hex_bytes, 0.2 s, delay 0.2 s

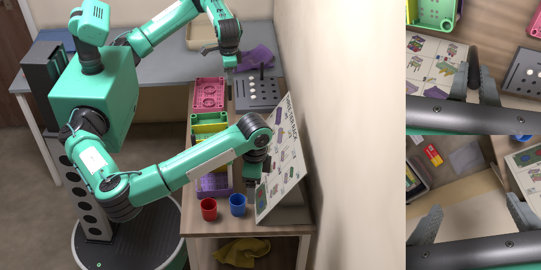R 76 930 796, -1 100 0, 21 0 98, 88. L 34 939 1324, 0 100 0, -5 0 100, 15. Base. Camera 1269, -5 67 74, 100 7 0

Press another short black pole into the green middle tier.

7FF7FC802800800800333863748812800800800FFF800800800
